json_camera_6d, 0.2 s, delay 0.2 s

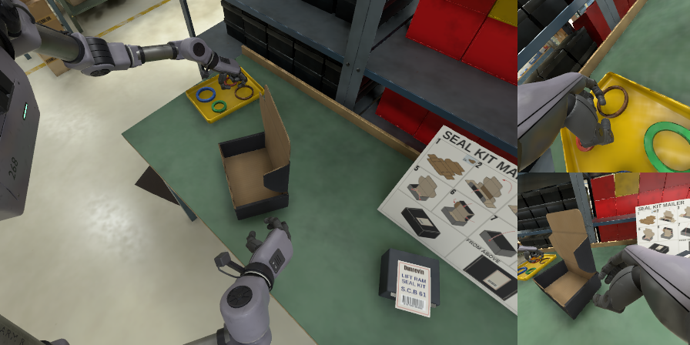R 5 136 698, -26 -17 95, 84 -52 14, 29, tips 15 25 124, 23 70 125, 5 69 125, -13 69 122, -33 70 109. L -97 -337 1167, 10 52 85, -96 28 -5, 14, tips 15 -26 108, 23 -67 109, 5 -44 75, -11 -40 66, -27 -38 60. Base. Camera 841, -6 -52 -85
{"right": {"position": [0.005, 0.136, 0.698], "rotation": [-0.473, -0.835, -0.282, 0.840, -0.524, 0.140], "gripper": 0.029, "thumb": [0.015, 0.025, 0.124], "index": [0.023, 0.070, 0.125], "middle": [0.005, 0.069, 0.125], "ring": [-0.013, 0.069, 0.122], "little": [-0.033, 0.070, 0.109]}, "left": {"position": [-0.097, -0.337, 1.167], "rotation": [0.265, 0.810, -0.523, -0.959, 0.279, -0.054], "gripper": 0.014, "thumb": [0.015, -0.026, 0.108], "index": [0.023, -0.067, 0.109], "middle": [0.005, -0.044, 0.075], "ring": [-0.011, -0.040, 0.066], "little": [-0.027, -0.038, 0.060]}, "base": [0.000, 0.000, 0.000]}

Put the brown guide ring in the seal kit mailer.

{"right": {"position": [0.005, 0.136, 0.697], "rotation": [-0.473, -0.834, -0.283, 0.840, -0.524, 0.140], "gripper": 0.030, "thumb": [0.015, 0.025, 0.124], "index": [0.022, 0.070, 0.125], "middle": [0.005, 0.069, 0.125], "ring": [-0.013, 0.069, 0.122], "little": [-0.032, 0.070, 0.109]}, "left": {"position": [-0.095, -0.322, 1.192], "rotation": [0.267, 0.812, -0.519, -0.958, 0.281, -0.053], "gripper": 0.014, "thumb": [0.015, -0.027, 0.109], "index": [0.023, -0.067, 0.109], "middle": [0.005, -0.043, 0.075], "ring": [-0.011, -0.040, 0.066], "little": [-0.027, -0.038, 0.060]}, "base": [0.000, 0.000, 0.000]}
